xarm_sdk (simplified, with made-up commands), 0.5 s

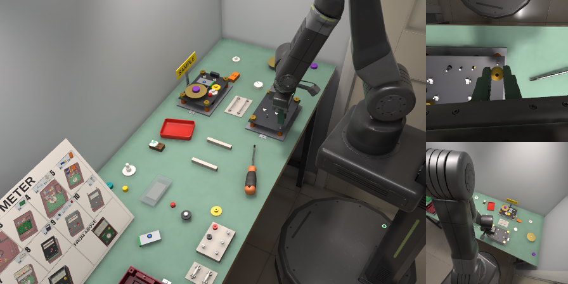R 324 70 87, 0 0 -100, -26 97 0, 17. Base. Camera -84 888 947, 45 -51 -73, -79 -61 -5
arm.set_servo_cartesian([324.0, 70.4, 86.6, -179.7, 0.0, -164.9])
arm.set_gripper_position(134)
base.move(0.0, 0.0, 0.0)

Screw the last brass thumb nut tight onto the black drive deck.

arm.set_servo_cartesian([324.9, 71.4, 71.0, -179.8, 0.0, -164.9])
arm.set_gripper_position(0)
base.move(-0.1, 0.2, 0.0)
